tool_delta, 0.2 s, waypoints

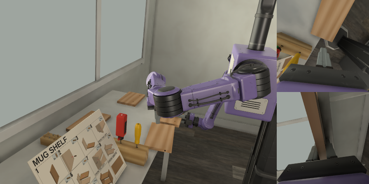R 314 687 1435, -94 1 33, 1 100 0, 22. L 136 516 1027, 14 99 0, 99 -14 3, 0. Base. Camera 1458, 3 34 94, 100 -7 0

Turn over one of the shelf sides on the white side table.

R500499500501500500478 L499500500
